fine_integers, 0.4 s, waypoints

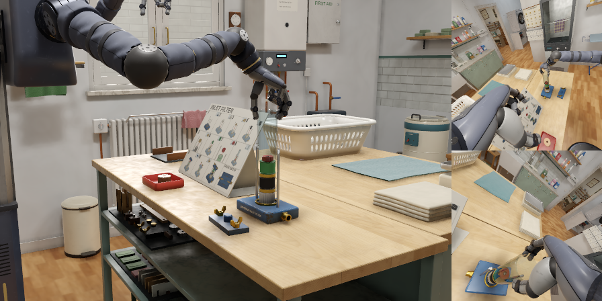R 528 -470 286, -2 -1 -100, 93 -36 -2, 49, tips 20 10 124, 24 74 125, 6 73 125, -10 43 56, -22 41 51. L 424 -7 592, -26 -23 -94, -67 75 0, 47, tips 15 -4 125, 15 -89 126, 6 -43 74, -10 -40 66, -21 -39 59. Camera -324 -1482 436, 56 81 -19, 82 -57 0
52835,-46989,28609,-25880,-17735,352,4882,1973,1010,12444,2360,7437,12530,585,7347,12511,-1030,4291,5597,-2190,4149,5136,42433,-682,59245,9990,-26212,1799,4725,1527,-390,12462,1485,-8897,12564,619,-4332,7439,-960,-3994,6617,-2115,-3911,5946

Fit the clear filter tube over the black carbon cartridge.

52790,-47038,23330,-25891,-17734,348,3399,1773,3911,11944,2180,5895,12208,586,6047,12111,-1045,4322,5583,-2147,4145,5131,42439,-683,59236,10006,-26209,1800,4747,1523,-399,12463,1491,-8844,12557,621,-4305,7416,-964,-4079,6593,-2088,-3991,5909
